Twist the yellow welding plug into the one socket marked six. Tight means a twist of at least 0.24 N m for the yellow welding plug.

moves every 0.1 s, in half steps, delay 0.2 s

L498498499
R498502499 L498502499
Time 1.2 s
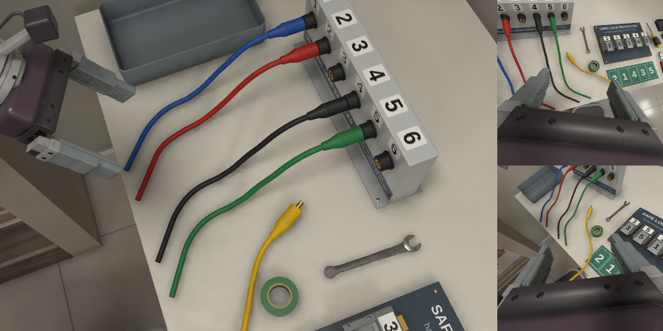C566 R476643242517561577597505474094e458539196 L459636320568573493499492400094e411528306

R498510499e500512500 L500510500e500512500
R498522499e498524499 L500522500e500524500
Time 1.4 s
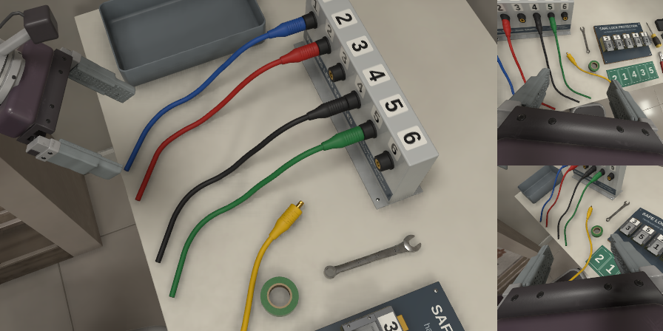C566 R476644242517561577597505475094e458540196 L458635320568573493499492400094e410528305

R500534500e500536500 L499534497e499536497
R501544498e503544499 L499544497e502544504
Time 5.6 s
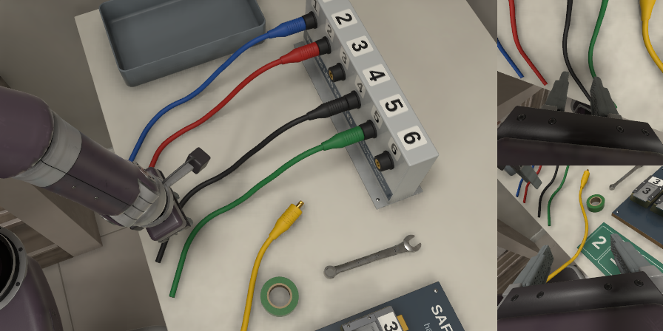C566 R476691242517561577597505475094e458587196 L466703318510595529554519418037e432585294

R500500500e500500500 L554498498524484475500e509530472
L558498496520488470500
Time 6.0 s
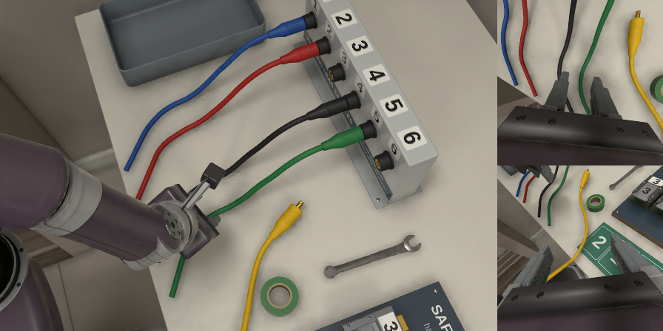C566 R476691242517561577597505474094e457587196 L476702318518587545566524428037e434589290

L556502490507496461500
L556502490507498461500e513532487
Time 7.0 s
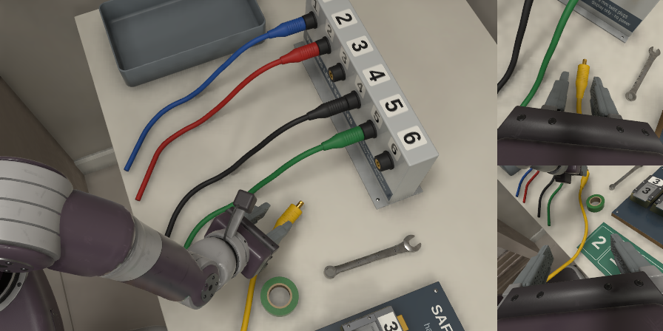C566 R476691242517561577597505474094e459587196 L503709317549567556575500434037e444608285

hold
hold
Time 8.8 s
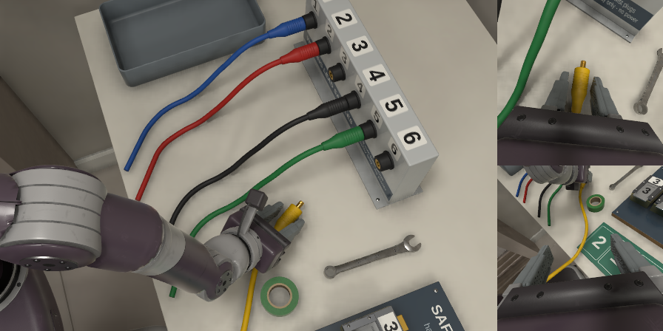C566 R476691242517561577597505475094e459587196 L509719321553565555575495434037e449619288

hold
hold
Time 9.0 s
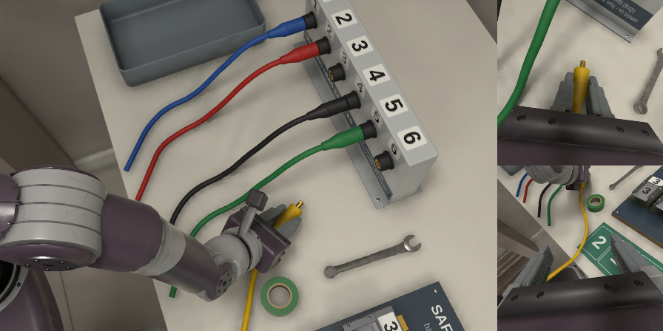C566 R476691242517561577597505475094e459587196 L509719321553565555575495434023e449619288

hold
L499488502
L502468501499502502500
L508454503495506507500
L517450507493512514500
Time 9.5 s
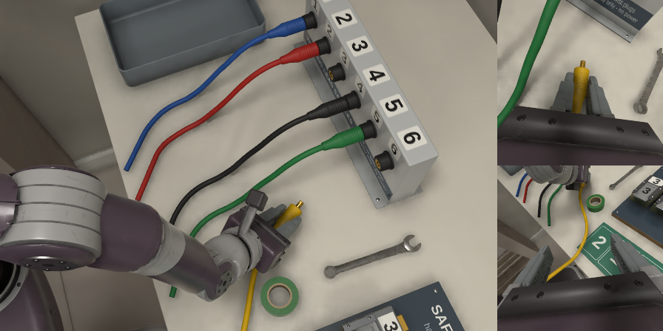C566 R476691242517561577597505475094e459587196 L509718321553565555575495434023e449619288

L524452511489518519500
L528452512487520523500
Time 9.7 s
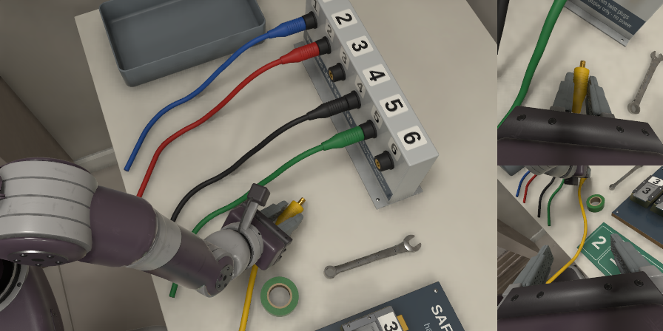C566 R476691242517561577597505475094e459587196 L510713321552567552573496431023e447611290

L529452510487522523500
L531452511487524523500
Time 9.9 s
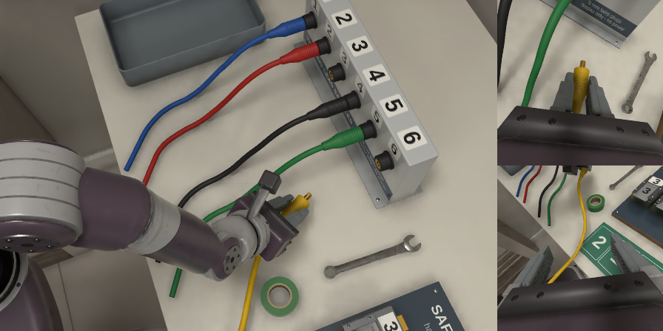C566 R476691242517561577597505475094e459587196 L513708322551573546568499427023e448605293

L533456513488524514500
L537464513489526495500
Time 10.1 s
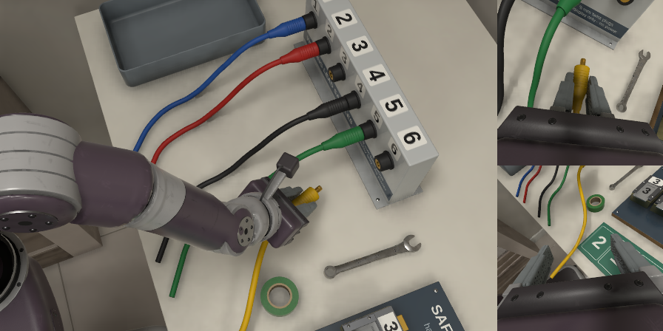C566 R476691242517561577597505475094e459587196 L516703323548579538562501421023e450599296

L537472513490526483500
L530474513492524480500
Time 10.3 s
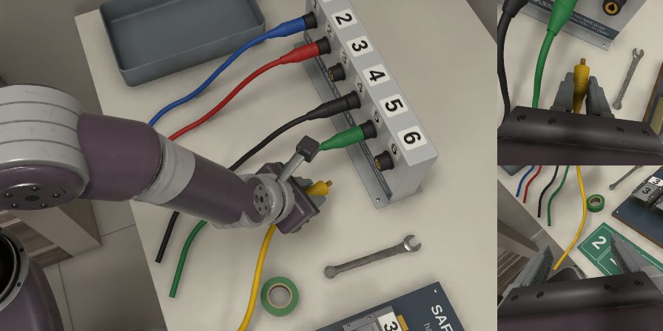C566 R476691242517561577597505474094e459587196 L520699325548582531555500416023e450597298

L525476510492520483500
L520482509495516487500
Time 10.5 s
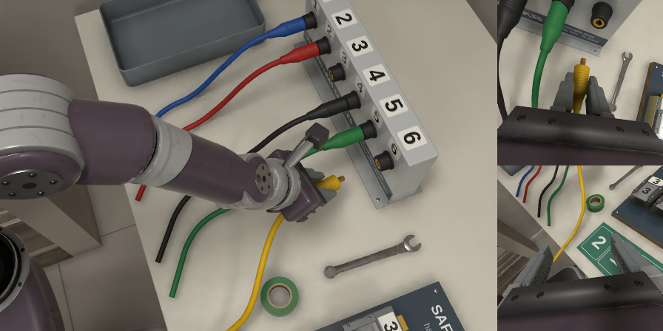C566 R476691242517561577597505475094e459587196 L523697326554580525548495413023e448599299

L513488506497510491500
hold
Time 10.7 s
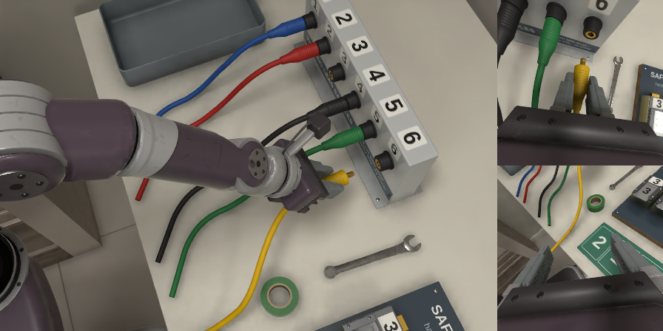C566 R476691242517561577597505475094e459587196 L526695327561577519541490409023e443603300

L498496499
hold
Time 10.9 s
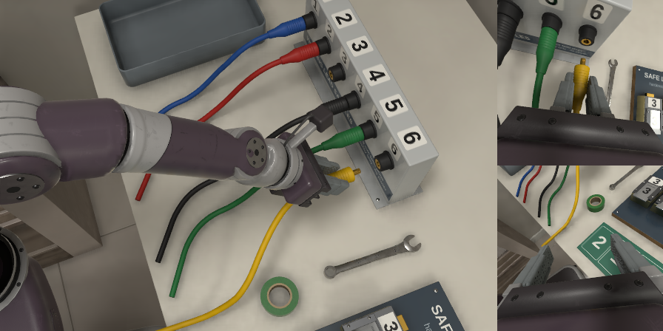C566 R476691242517561577597505475094e459587196 L528694328564575516537488408023e440606301

hold
hold
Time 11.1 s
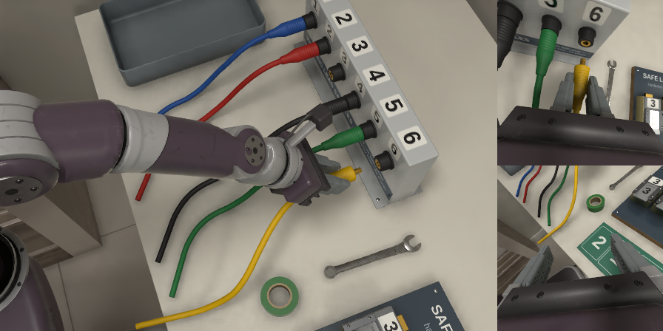C566 R476691242517561577597505475094e459587196 L528693328565575516537488408023e440607301

L513500506499502502500
L528502512498502503500
L530504513
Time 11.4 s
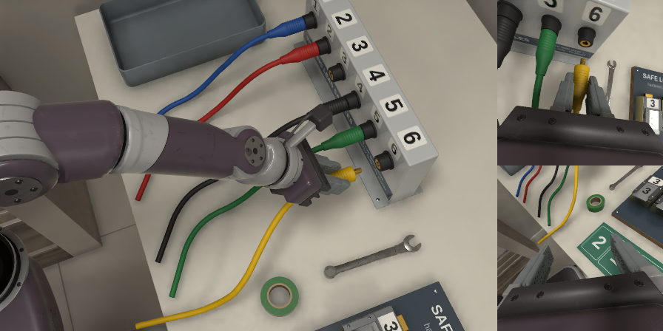C566 R476691242517561577597505475094e459587196 L528693328565575516537488408023e440607301

L523502509
L515498506500502500500
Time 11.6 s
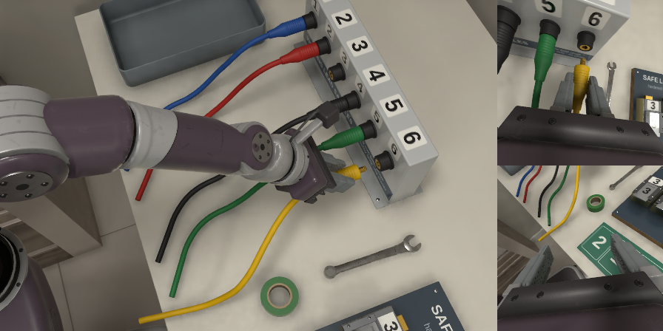C566 R476691242517561577597505474094e459587196 L531694329564575514536487407023e444606302

L508496503
L503496502502500501500
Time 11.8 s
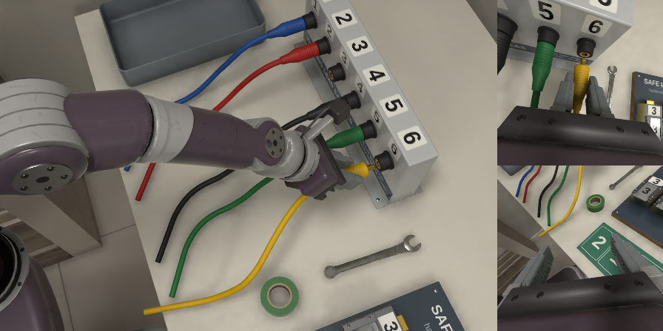C566 R476691242517561577597505474094e459587196 L534695331564576514536487407023e447607304

L506496502504498501500
L508496503509500501500
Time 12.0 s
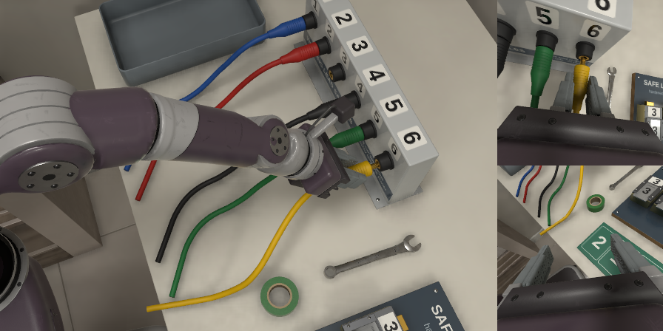C566 R476691242517561577597505474094e459587196 L535694331563576514535487407023e448606304

L508496506512500503500
L508496506514500505500
